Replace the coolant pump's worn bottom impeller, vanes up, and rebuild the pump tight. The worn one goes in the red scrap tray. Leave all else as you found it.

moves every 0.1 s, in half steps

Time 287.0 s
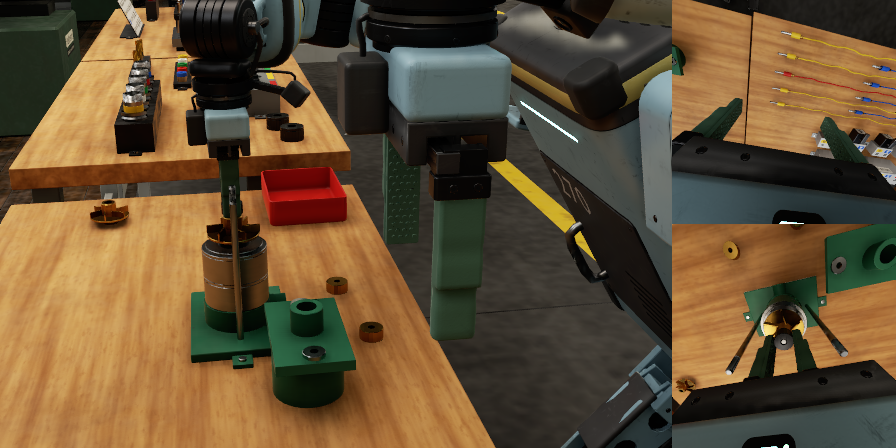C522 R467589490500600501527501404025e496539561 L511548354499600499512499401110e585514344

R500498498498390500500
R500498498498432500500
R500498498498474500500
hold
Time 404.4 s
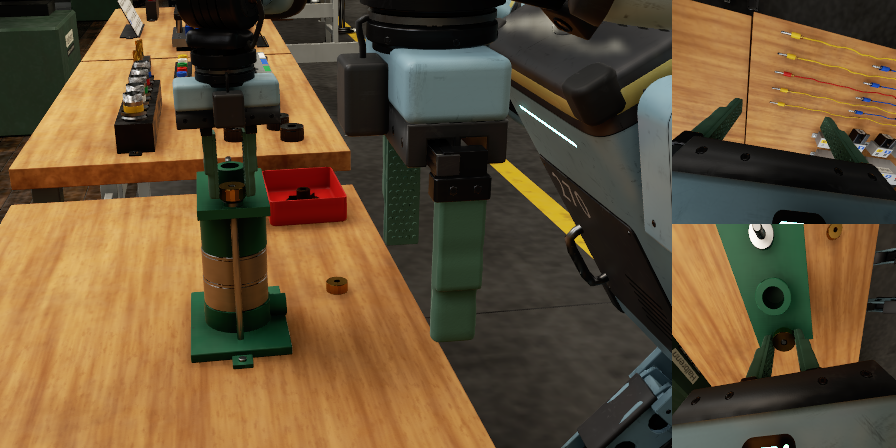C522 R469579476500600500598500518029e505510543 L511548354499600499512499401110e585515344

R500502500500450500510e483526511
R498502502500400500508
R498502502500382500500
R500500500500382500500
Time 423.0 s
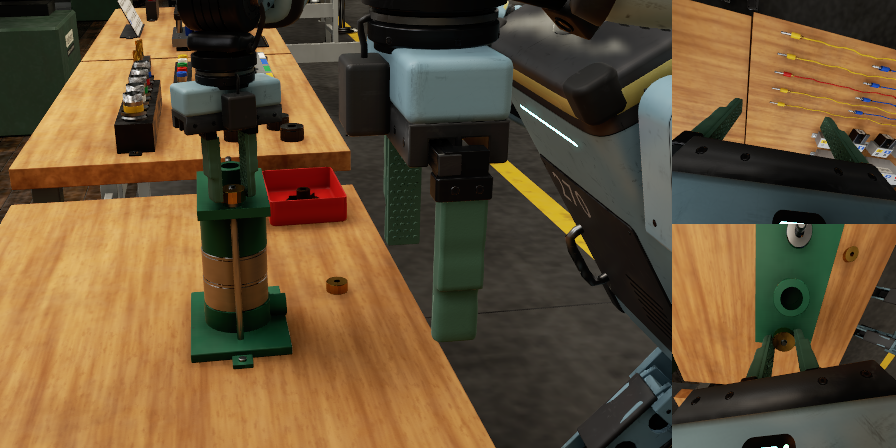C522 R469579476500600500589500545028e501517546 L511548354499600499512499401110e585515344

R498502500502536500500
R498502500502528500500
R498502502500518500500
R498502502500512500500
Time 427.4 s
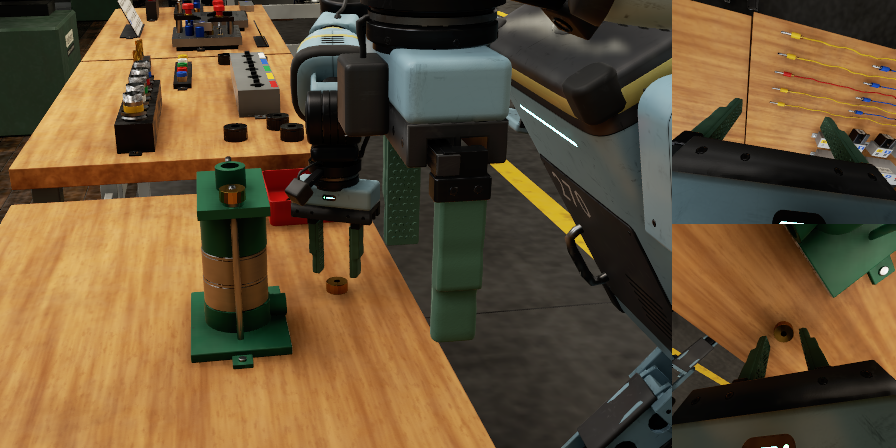C522 R499622515500600501406500534042e507546588 L511548354499600499512499401110e585514344

hold
R500512500
R500524502498500500500
R500528502
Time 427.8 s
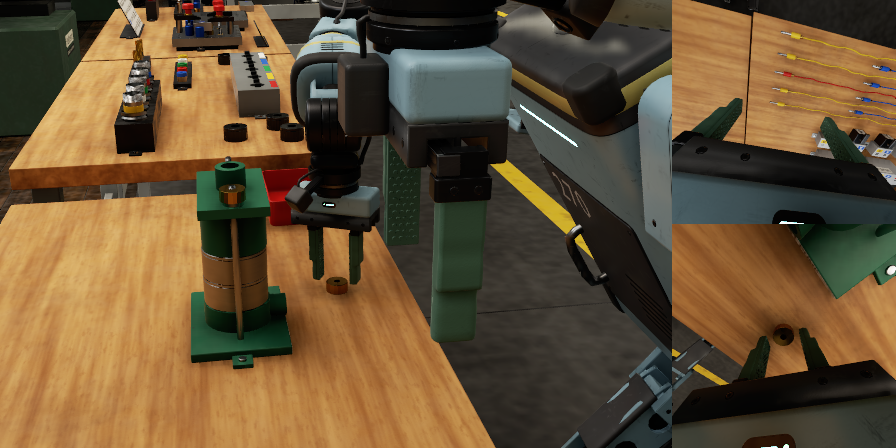C522 R499625515500600500406500534042e507548588 L511548354499600499512499401110e585514344

R500526500
R500516498
Re498498498
hold
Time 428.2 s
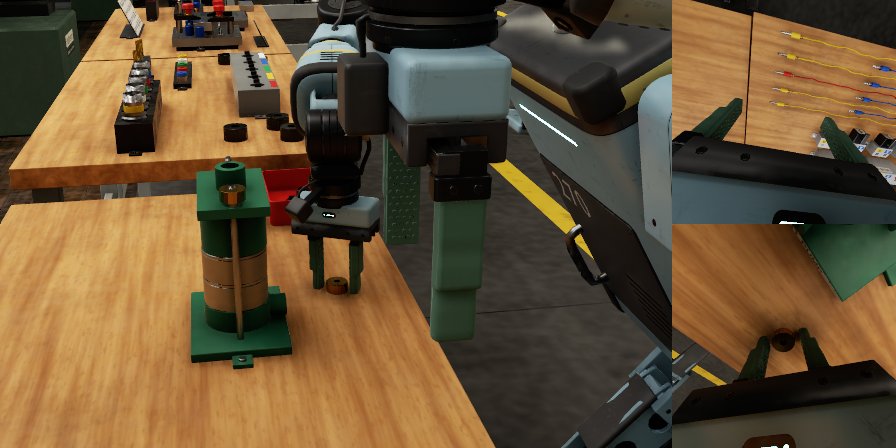C522 R499628515500600500406500534042e506549588 L511548354499600499512499401110e585514344

hold
R500500500500500500478
hold
hold
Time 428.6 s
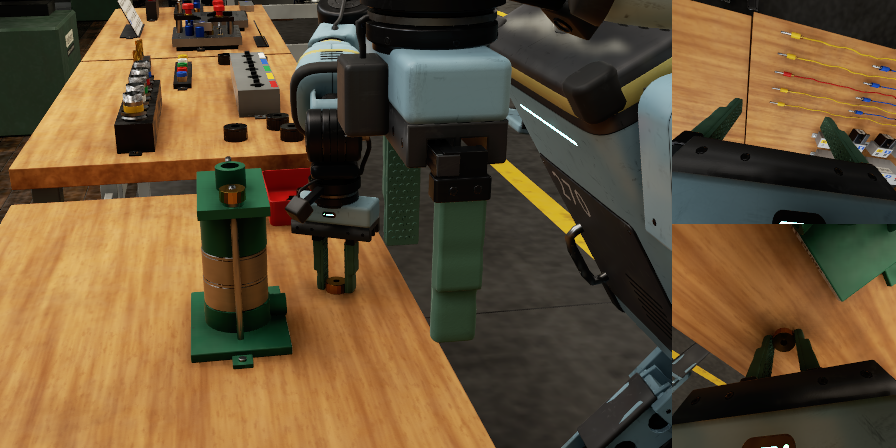C522 R499628515500600500406500534029e506549588 L511548354500600499512499401110e585514344

hold
R500498500
R500484500500494500500
R500466502500484500500
R496438499500452500500
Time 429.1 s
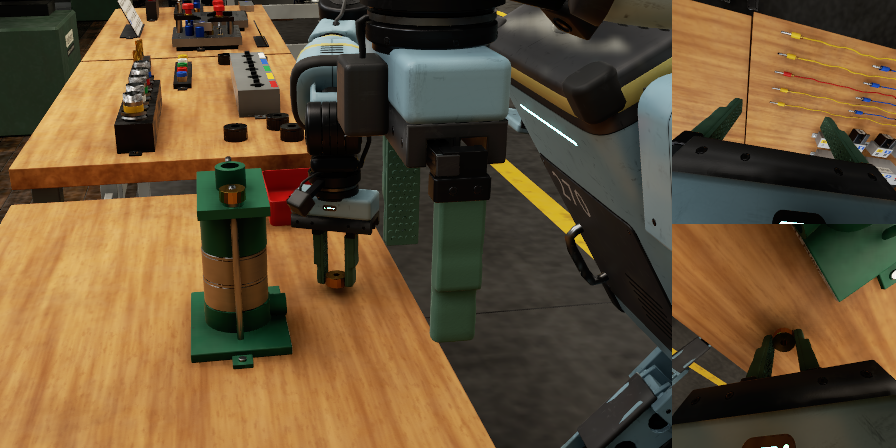C522 R499624515500600500404500529029e507547589 L511548354500600499512499401110e585514344

R492412498500418502500e512454503
R487400495500402502500e513448505
R481400492500398500500e509460498
R474404490500398500500e503474495
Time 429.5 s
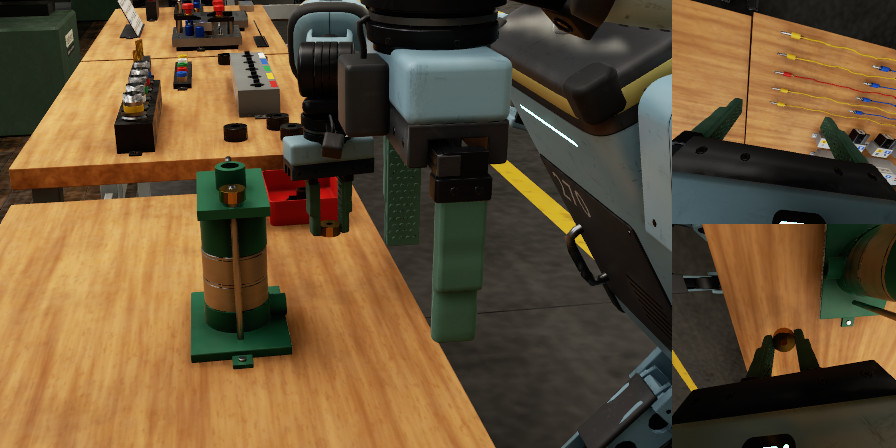C522 R496603514499600500408499461029e509538589 L511548354499600499512499401110e585515344

R468408489500400500500e499476487
R460412487500402500500e494476480
R454414484500402500500e490474471
R449420483500402500500e486480468
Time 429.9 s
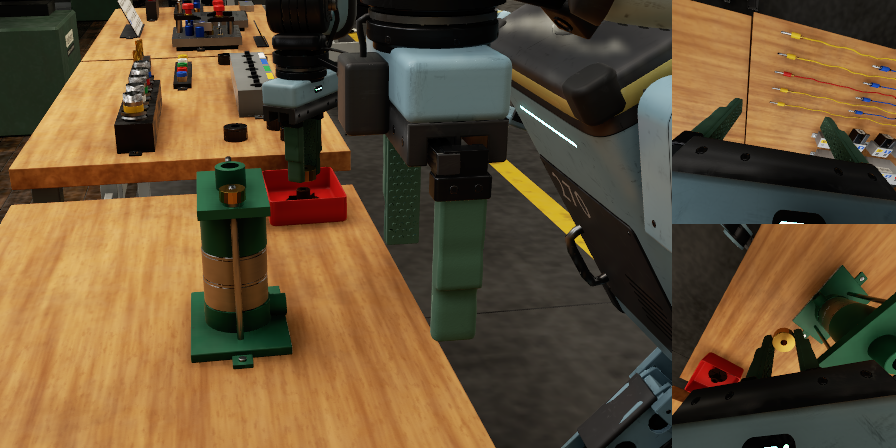C522 R487583511500600500459500409029e508532585 L511548354499600499512499401110e585515344

R441426479500402502500e482484461
R435434478500404502500e479488454
R432446475500406502500e477490448
R432458475500412502500e479492448
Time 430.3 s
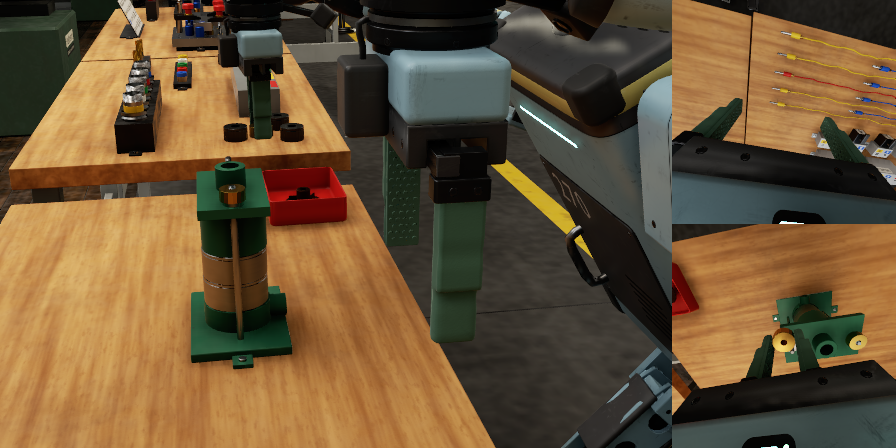C522 R474569507501600500530500405029e504530576 L511548354500600499512499401110e585515344

R447478480500434502500
R468500489500460500500
R484506497500480502500
hold
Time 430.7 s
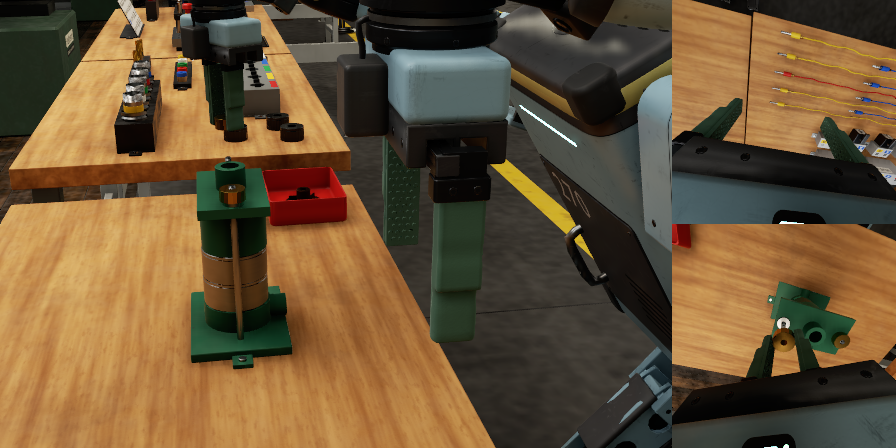C522 R465566504500600500561500421029e501530569 L511548354500600499512499401110e585514344

R500500500500498500500
hold
hold
hold
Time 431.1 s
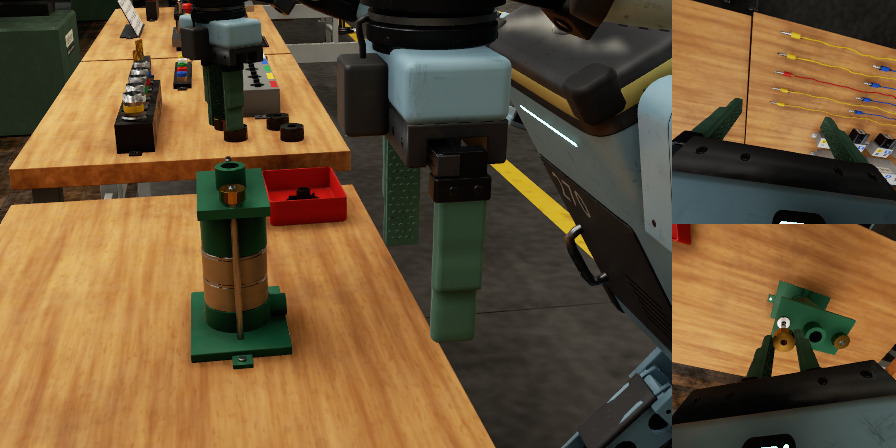C522 R465566504500600500562500422029e501530569 L511548354499600499512499401110e585514344

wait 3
R500508500
R500520500
R500532500
R500538500
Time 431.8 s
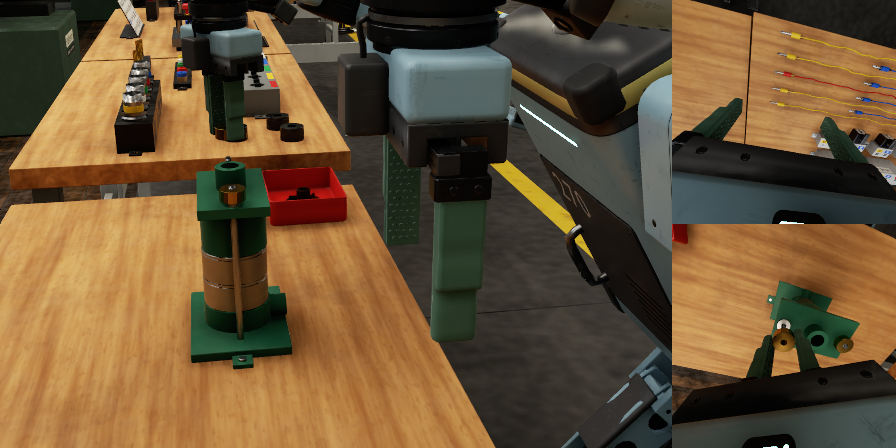C522 R465570504500600500562500422029e500532570 L511548354499600499512499401110e585515344

R500532500
R500524500
R500516500
R500512500
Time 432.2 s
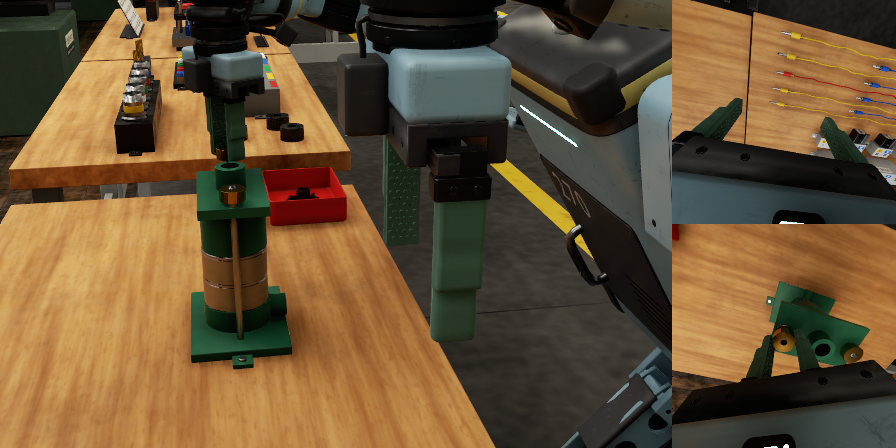C522 R465576504500600500562500422029e500535571 L511548354499600499512499401110e585515344

R500506500
R500502500
hold
R500500500
hold
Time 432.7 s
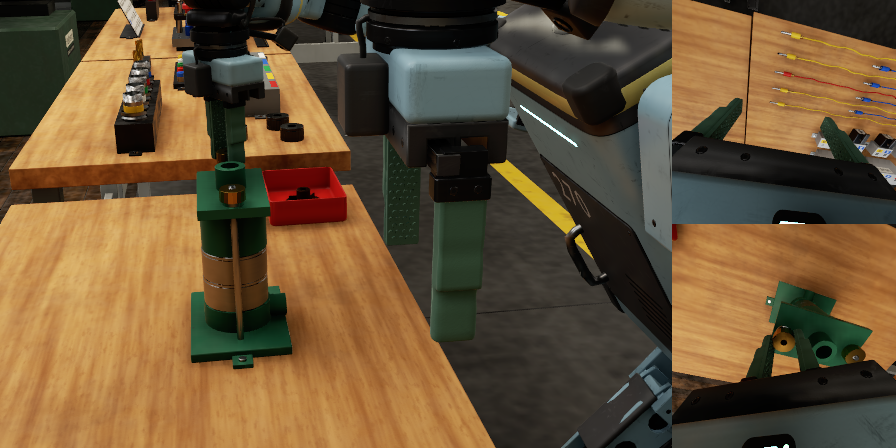C522 R465577504500600500562500422029e500536571 L511548354499600499512499401110e585515344

R500506500
R500512500500510500500
R500510500500550500500
R500504500500592500500e504486501
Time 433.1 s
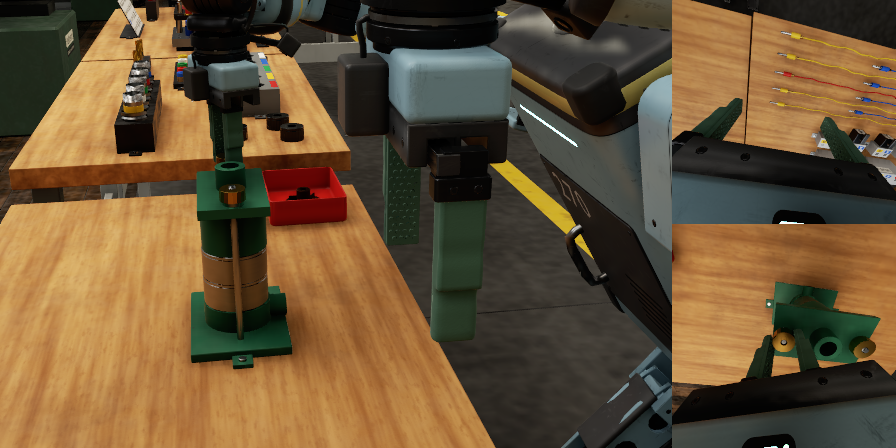C522 R465579504500600500540500408029e500536571 L511548354499600499512499401110e585514344

R500504500500614500500
R500504500500618498500
R500504500500618498500e504486499
R500504500500618498500
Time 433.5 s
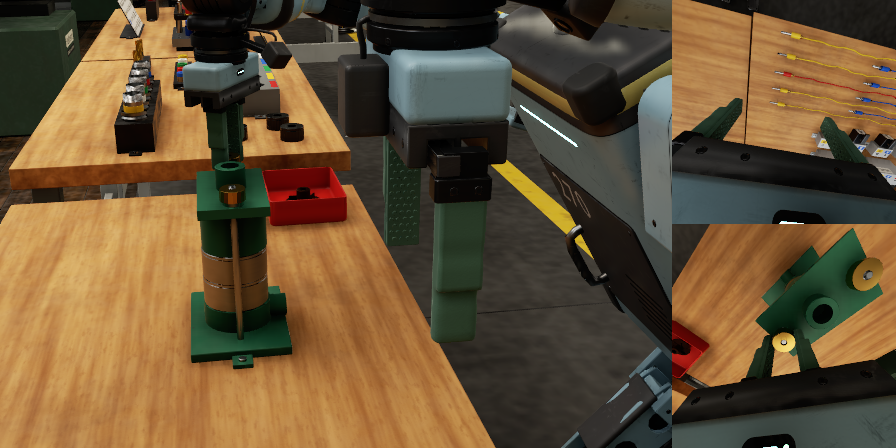C522 R465579504500600500455500411029e501533572 L511548354500600499512499401110e585515344

R500504500502618498500
R500504500502618498500e505482497
R500504500500618498500
R500504500500618498500
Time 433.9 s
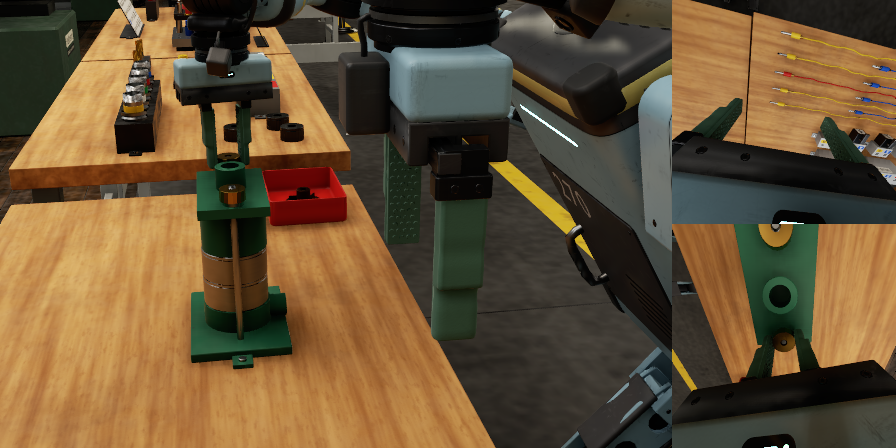C522 R465579504500600500402500480029e502529572 L511548354499600499512499401110e585514344

R500504500500616498500
R500504500502616498500e505482495
R500504500500618498500
R500504500500616498500e507480495
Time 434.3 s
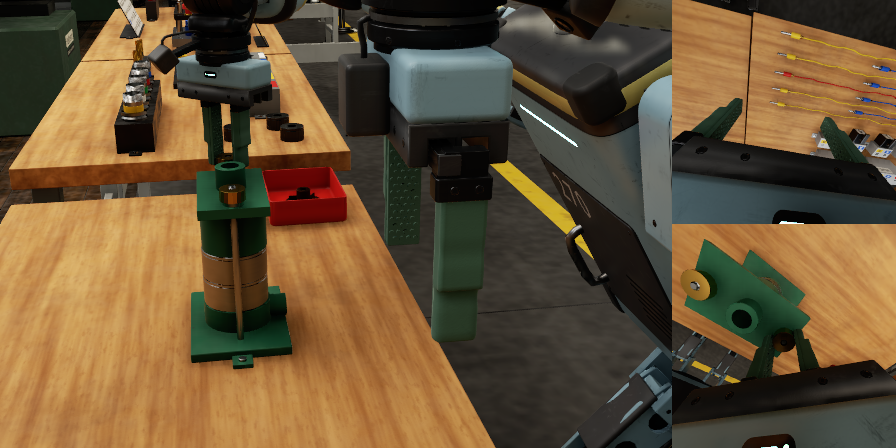C522 R465579504499600500422500563029e503526571 L511548354499600499512499401110e585515344

R500504500500616498500
R500504500500618498500
R500504500500616498500e508478493
R500504500500616498500
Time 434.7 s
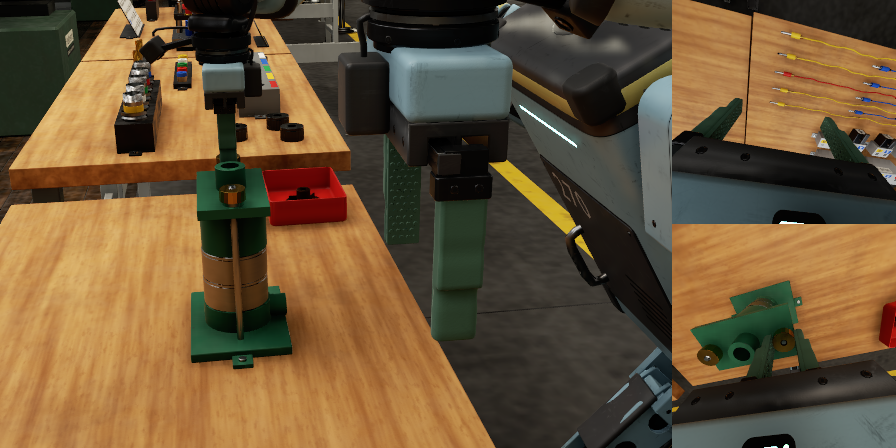C522 R465579504499600500499500600029e505521570 L511548354499600499512499401110e585515344

R500504500500618498500
R500504500500618498500
R500504500500616498500e511474488
R500504500500618498500
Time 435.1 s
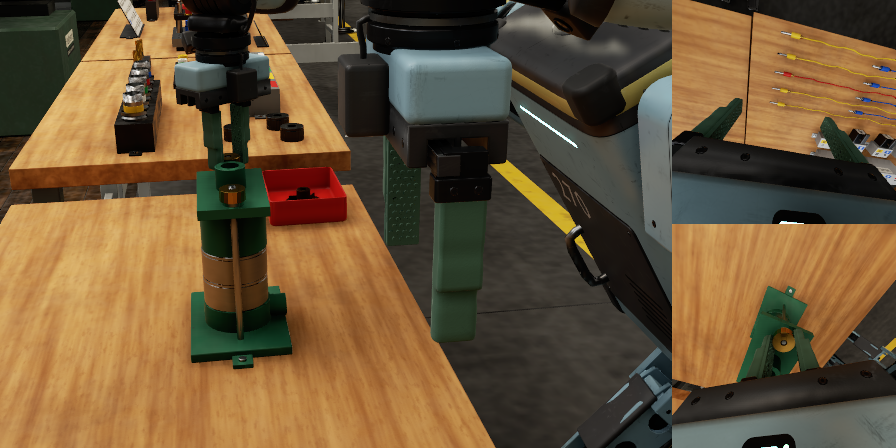C522 R465579504499600499577501564029e507516568 L511548354500600499512499401110e585515344

R500504500502618498500
R500504500502610498500
R500504502500570498500
R500504502500524498500
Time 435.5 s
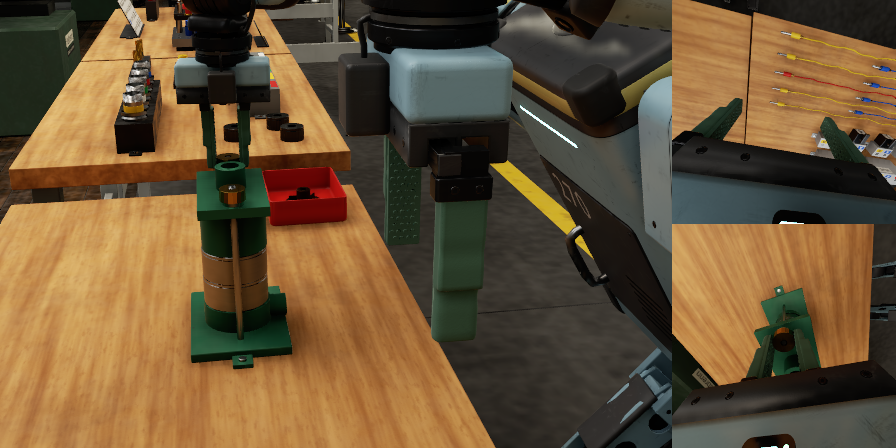C522 R465579504499600500600501505029e509512566 L511548354499600499512499401110e585515344

hold
hold
R500500500500500500500
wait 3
R500502500500448498510e478546518
